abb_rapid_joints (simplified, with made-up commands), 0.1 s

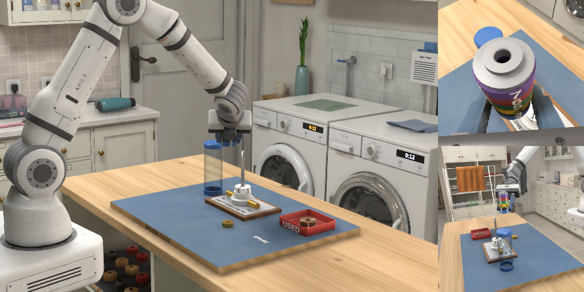R joints 13 25 110 73 44 63, 654 12 230, 51 57 -65, 74 -67 -1, 44. Torso joints 575. Camera -637 -1317 683, 66 70 -25, 73 -69 1
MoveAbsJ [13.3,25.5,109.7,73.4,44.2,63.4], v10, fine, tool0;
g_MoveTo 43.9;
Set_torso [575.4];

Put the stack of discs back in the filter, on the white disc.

MoveAbsJ [13.6,29.8,103.3,72.4,44.0,66.1], v300, fine, tool0;
g_MoveTo 32.7;
